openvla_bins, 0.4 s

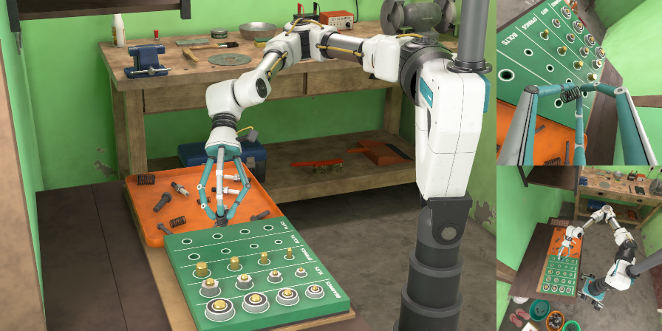R -60 105 1476, -2 91 -41, -90 -19 -39, 18, tips 0 -18 199, 8 4 196, -17 10 199. Base. Camera 825, -1 -91 -41

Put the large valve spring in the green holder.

142 143 88 70 125 132 4 128 128 128 128 128 128 128 128 128 128 128 128
